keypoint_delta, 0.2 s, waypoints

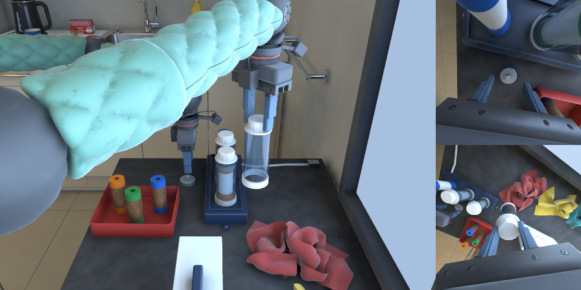R 82 312 669, 0 100 0, 67 0 -74, 41. L -84 568 923, 0 100 0, 1 0 -100, 60. Camera 1416, 0 48 88, 100 0 0

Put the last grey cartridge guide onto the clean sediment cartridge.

R500500500506500493493500507 L497511498500499500500500500
